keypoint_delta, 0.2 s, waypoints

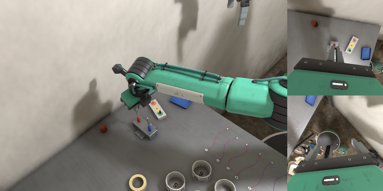R 269 519 838, 0 100 0, -7 0 100, 110. L -103 694 587, -20 95 23, 76 0 65, 5. Camera 818, -8 73 67, 99 11 0

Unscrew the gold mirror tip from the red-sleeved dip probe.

R500500500 L510499514472500478493500475
